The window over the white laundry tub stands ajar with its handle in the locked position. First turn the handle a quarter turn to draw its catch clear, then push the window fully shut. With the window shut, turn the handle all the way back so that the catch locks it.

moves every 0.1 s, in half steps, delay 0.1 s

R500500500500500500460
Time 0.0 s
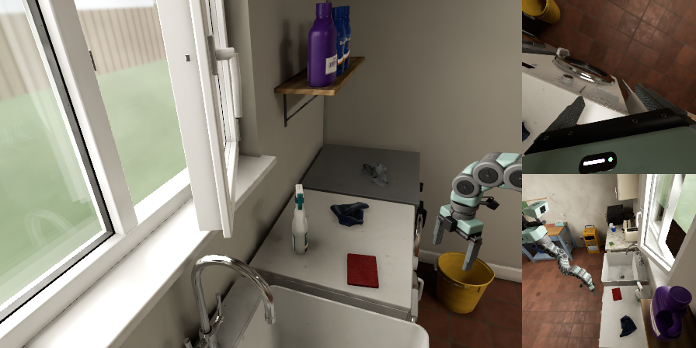C527 R637680447501600501525501403110e674613408

R490488503501502506460
R476472505504504516460e533502513
R462446508508506530500
R448422508509508540500
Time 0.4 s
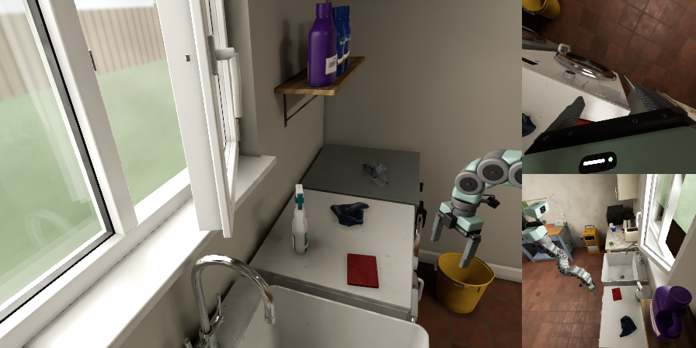C527 R633674448490599505522507403101e680613410

R438402506508508547460
R436388505507508550463
R438378502507508550500
R440374496504506549500
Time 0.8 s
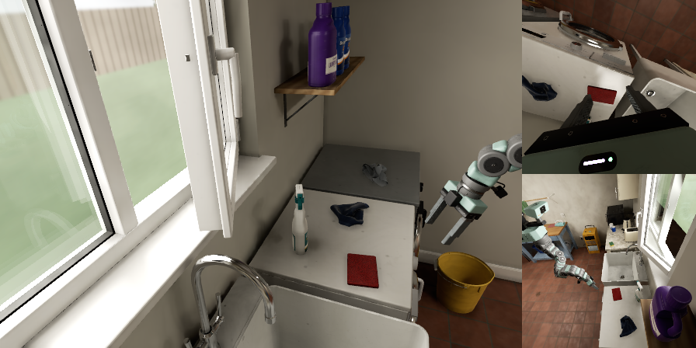C527 R620652449460591512512519403070e692607413

R445372494502504548500
R453370490501504547500
R458368487500504545500
R462370481499502543500
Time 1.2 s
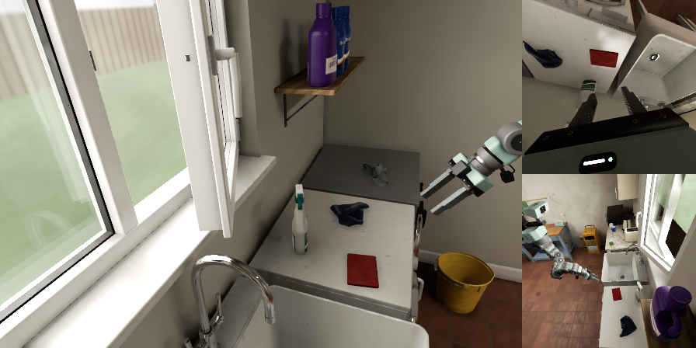C527 R610625447434574516502523403055e700601415

R463366480496500542500
R467366478494500543500
R472366476494498541500
R476368470494496541500
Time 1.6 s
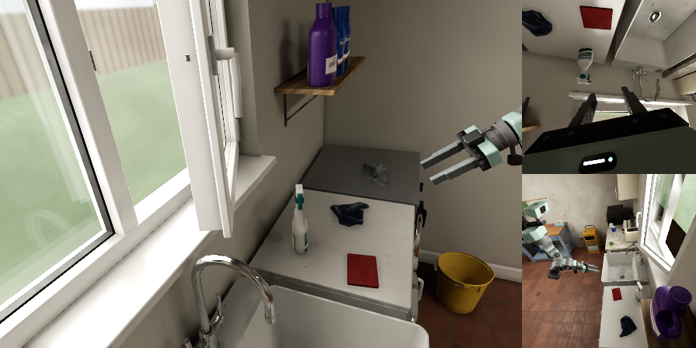C527 R604598443416553514496519402055e703597418

R480366468493496539500
R485366465490494538500
R488364463490492538500
R491368460487490538500
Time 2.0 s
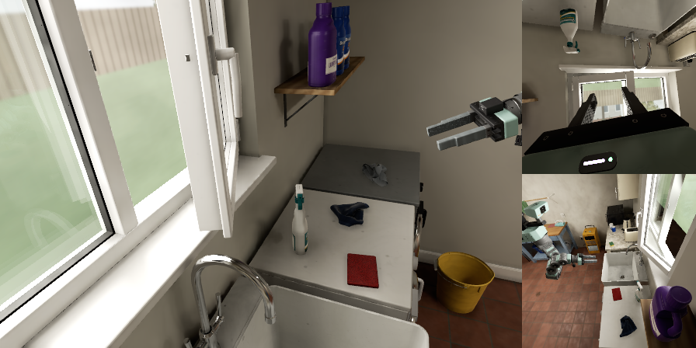C527 R600570435405530508495512401055e704592421

R496376460486490536500
R497384459487490533500
R503406465488490526500
R502428472490490521500
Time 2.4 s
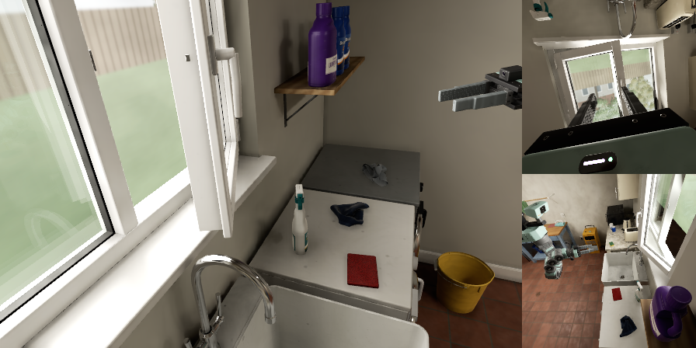C527 R600547427400510500500503400055e702587423

R501456484492494515500
R501480493
hold
hold
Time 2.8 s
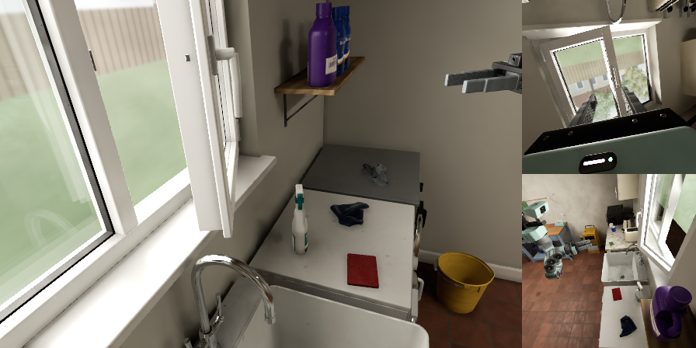C527 R600541425400503497503500400055e701587423

hold
B502501500
B509505500
B517510500
B526516500
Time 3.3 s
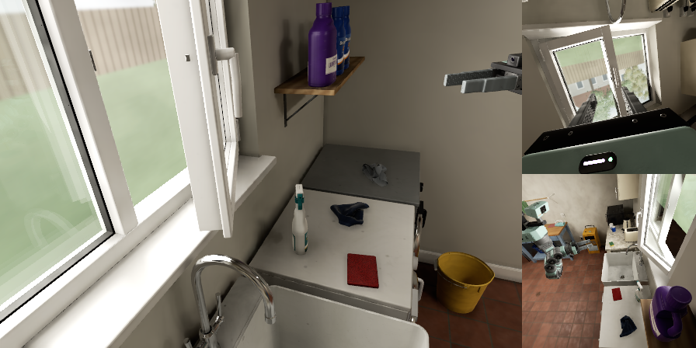C527 R598542425400503497503500400055e697587423

B534520500
B541524500
B547527500
B552530500
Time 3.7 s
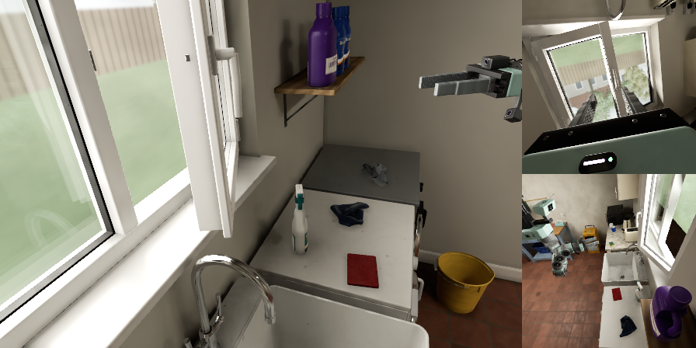C527 R577542422400503497503500400055e678587420

B555533500
B558534500
B559534500
B558534500
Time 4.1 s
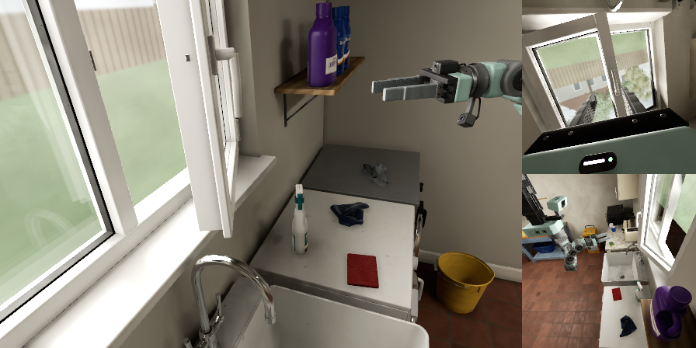C527 R551542419400503497503500400055e649587417

B557533500
B554532500
B550529500
B544526500
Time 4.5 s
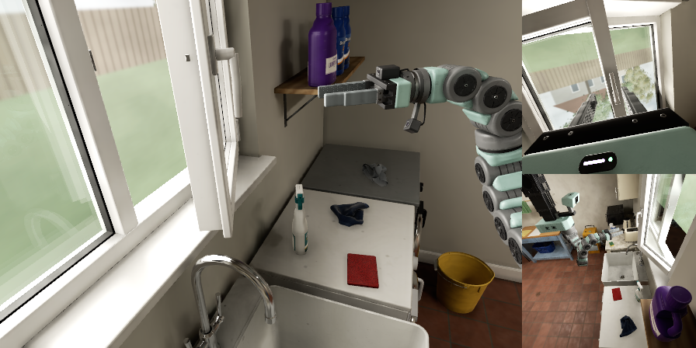C527 R520542415400503497503500400055e621587414

B538522500
B531518500
B523514500
B515509500
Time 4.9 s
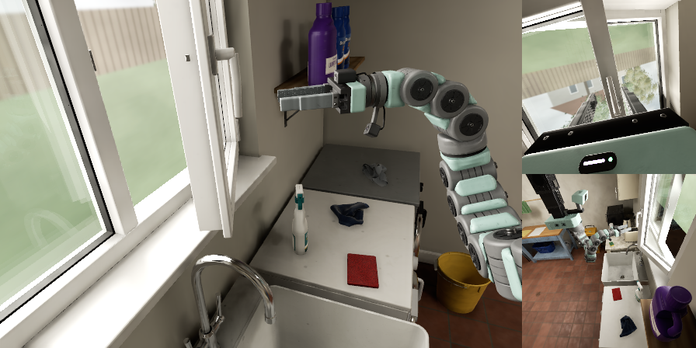C527 R504541413400503497503500400055e605587412

hold
hold
hold
R500500500
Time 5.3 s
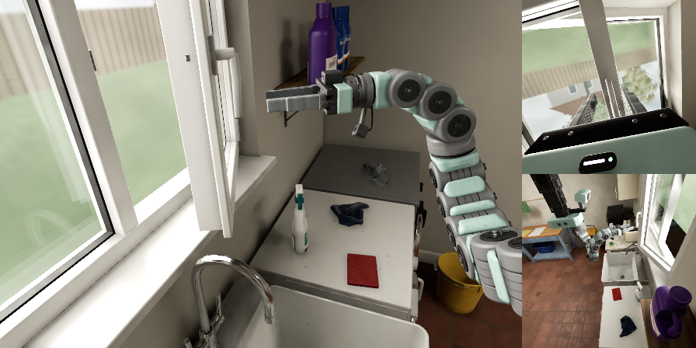C527 R502542413400503497503500400055e604587411

hold
hold
R477500498
R454502496
R433502495
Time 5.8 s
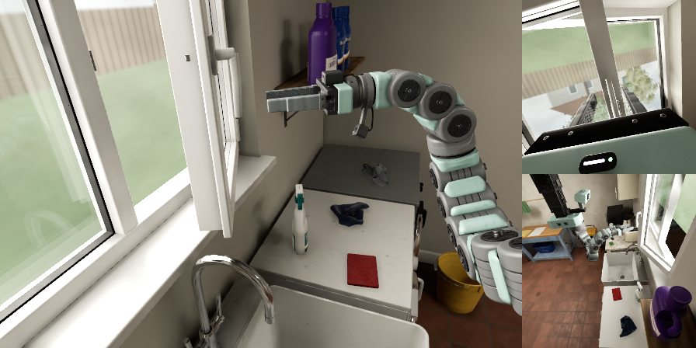C527 R498542413400503497503500400055e599587411

R428504495
R435502494
R448502494500500500460
R463502498500502500460
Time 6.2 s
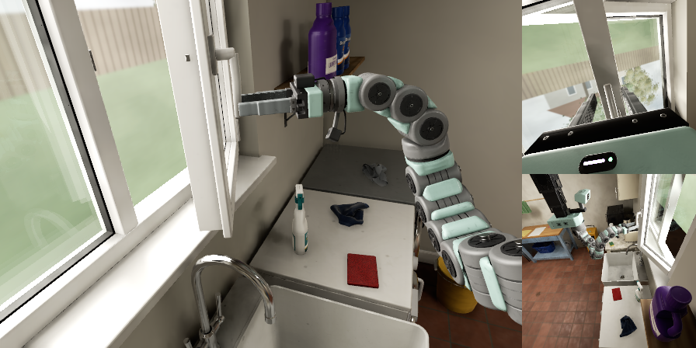C527 R485542412400503497503500400055e586588409

R475502499500502500460
R488500499
hold
R500500500500500500460
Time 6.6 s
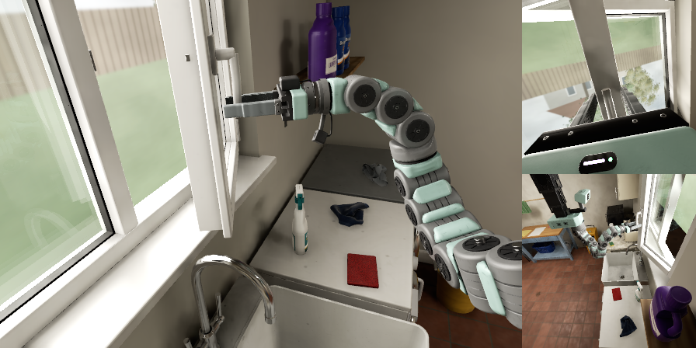C527 R481543412400503497503500400039e583588408

R499500503502500499461
R499500512513500500500
R501498524530500501500
R501494542546500502500
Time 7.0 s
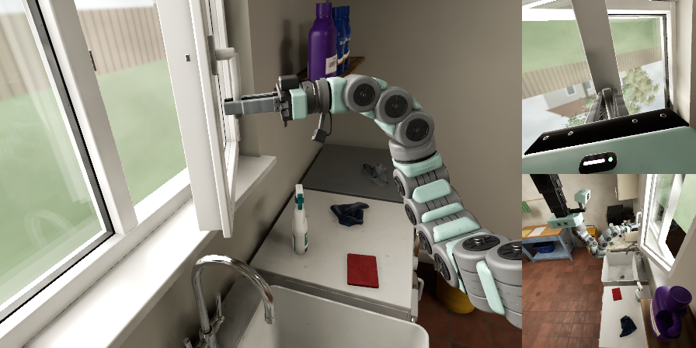C527 R481542412400503497504506400018e582588409

R500490563559502502500
R499480570571504503500
R500468572577504502500
R500458572580504505500
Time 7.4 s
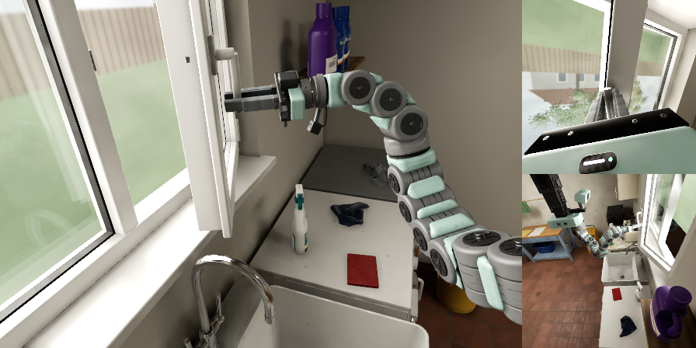C527 R481541421400504497505543410018e579585412

R501446564583504506500
R502438557586504507500
R502430548586504507500
R502426539581504507500
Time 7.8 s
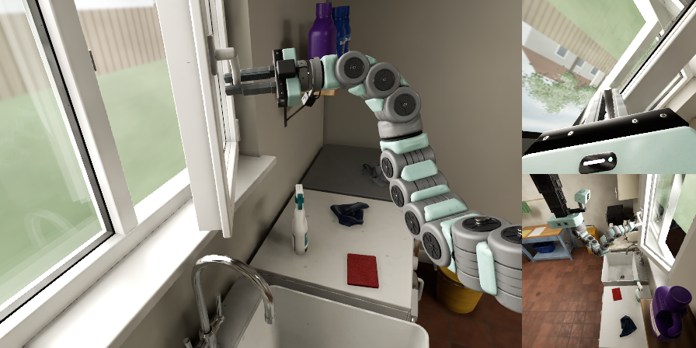C527 R480533432400504498504584446018e576576416

R503426528577502506500
R502424517568502506500
R502432508556502506500
R501446502543502505500
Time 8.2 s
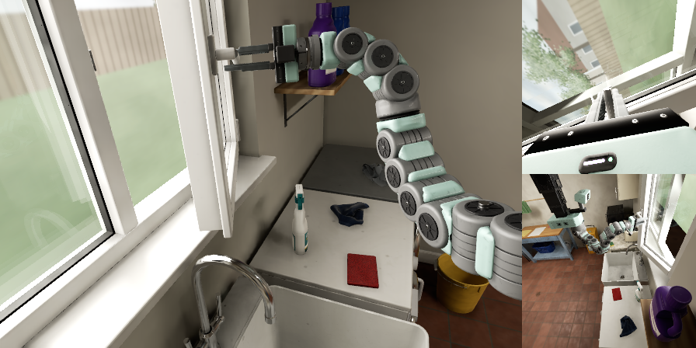C527 R480521437400502500502600492017e574567418

R500458500534500505500
R492470497521502505500
R478478495509506504500
R454482496504514503500
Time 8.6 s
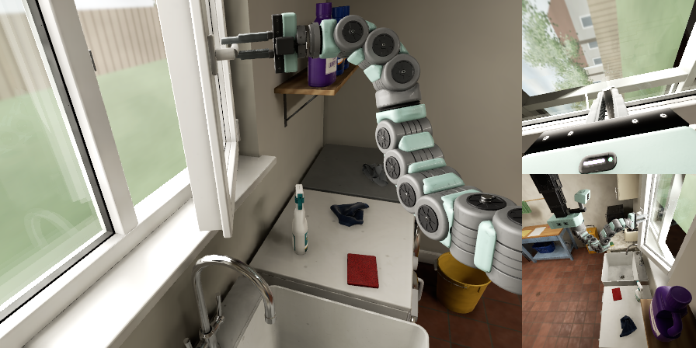C527 R480518437400501502501600503017e572565417

R432488498497518504500
R411490502496524504500
R400492505497526504500
R396494511496528502500
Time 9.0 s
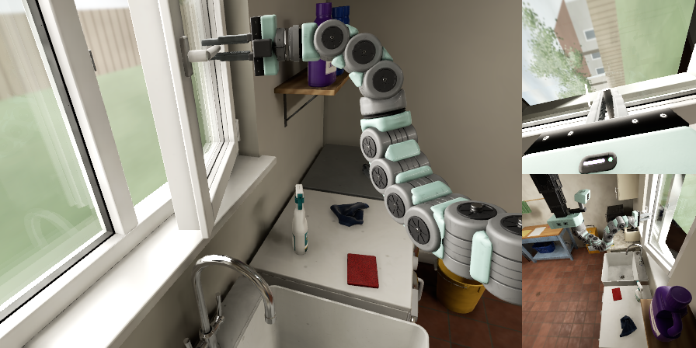C527 R465518437402501518501600500016e555566406

R399494517496526502500
R410492518499522503500
R428494518499520503500
R451494513498514501500
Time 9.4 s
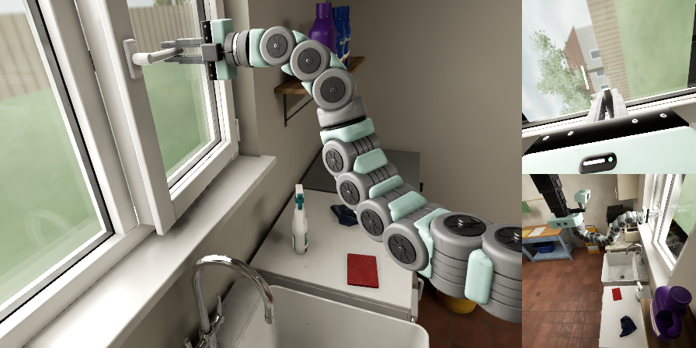C527 R443518441408500538500600500016e535563392

R464494509498510501500
R478494504500506500500e478484473
R486494503500504500500
R486494503498504501500
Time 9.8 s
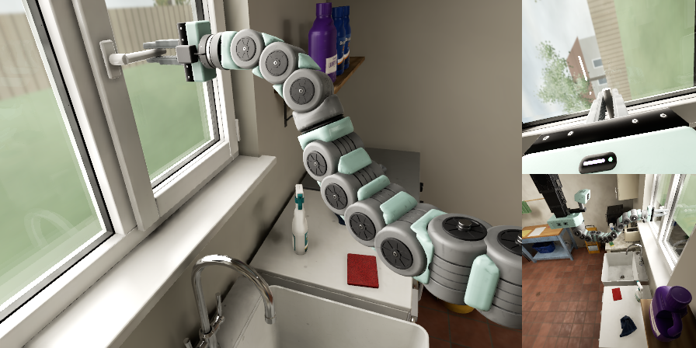C527 R439518443410500543500600500016e531561388

R484494504
R482494504
hold
hold
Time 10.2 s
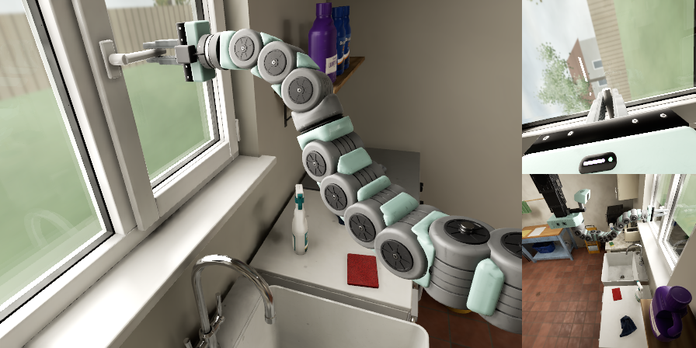C527 R439518443410500544500600500016e530560387

R487508500484500508500
R489522496468500516500
R487546491445498525500
R484570486429498528500
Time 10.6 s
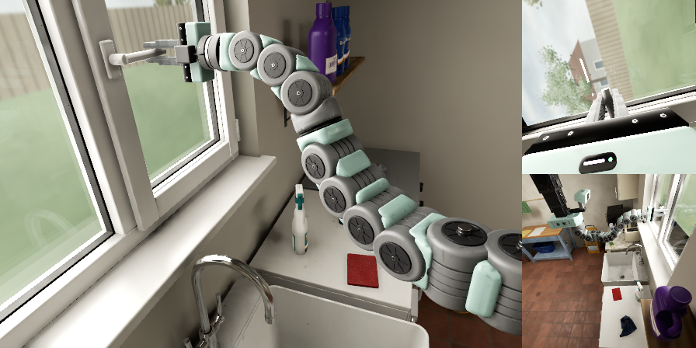C527 R439518443410498544493599490019e531564386

R480588474419496529500
R474588461415496531500
R468582449414496534500
R463574440414496534500
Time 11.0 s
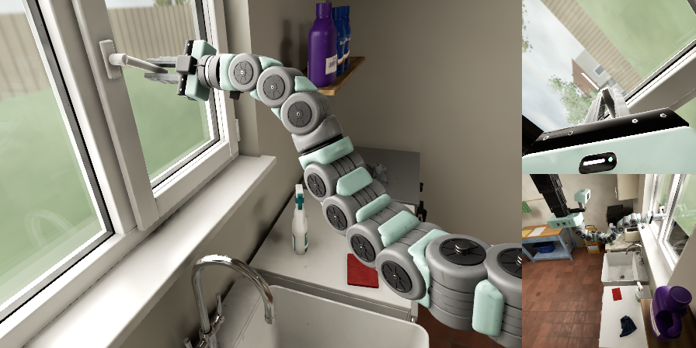C527 R437530440411500545472578444020e532574382

R462560432416494533500e489522447
R459548427419494531500e488514444
R457536423426494530500e486516453
R458524425432494529500e483516466
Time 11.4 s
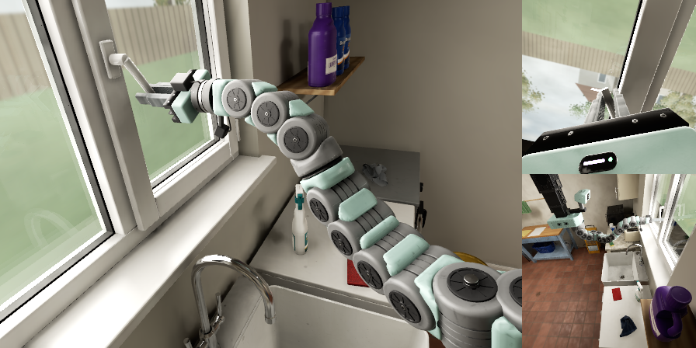C527 R433540430410502544459532415019e530578373

R459514431441494525500e481510471
R463506438449494523500e479504472
R467500447461494520500e483502475
R472498456471494514500e486502485
